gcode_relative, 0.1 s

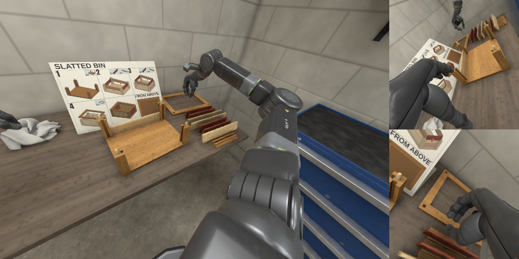R 495 -605 159, 0 0 -100, 94 -34 0, 11, tips 16 34 123, 24 60 124, 6 60 124, -10 40 65, -21 39 59. L 578 21 213, 1 -35 -94, -2 94 -35, 96, tips 15 12 123, 21 -106 124, 4 -106 125, -13 -107 122, -28 -104 102. Base. Head -54 36. Camera 125 -74 475, 37 -66 -65, -80 -58 13

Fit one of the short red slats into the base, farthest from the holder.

T1 G91 G1 X-5.6 Y-12.9 Z-12.4 A0.4 B0.1 C-0.3 S16.2
T1 M100 (little) -1.0 0.0 -0.1
